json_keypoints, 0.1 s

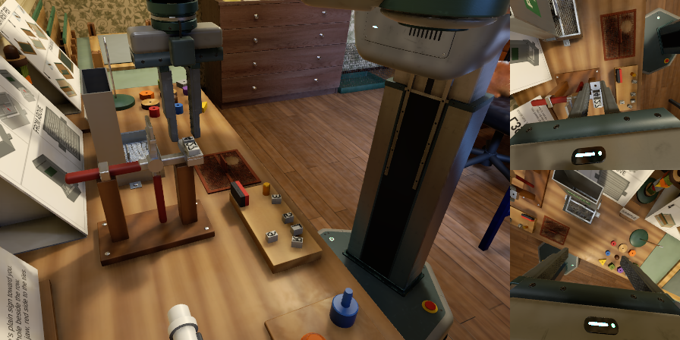R 444 -445 347, 0 0 -100, 0 -100 0, 128. L 573 -122 175, 0 0 -100, -95 31 0, 26. Base. Camera 843 357 452, -56 -62 -55, -75 66 3
{"right": {"points": [443.8, -444.9, 466.9, 443.5, -370.5, 347.1, 443.5, -518.5, 346.7]}, "left": {"points": [572.9, -122.2, 295.1, 550.8, -115.0, 175.2, 594.4, -129.0, 175.1]}, "base": [0.0, 0.0, 0.000]}

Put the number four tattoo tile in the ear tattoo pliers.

{"right": {"points": [443.9, -444.3, 467.0, 443.6, -369.9, 347.3, 443.7, -517.9, 346.8]}, "left": {"points": [572.5, -121.7, 295.0, 556.4, -116.3, 175.0, 587.7, -126.3, 174.9]}, "base": [0.0, 0.1, 0.001]}
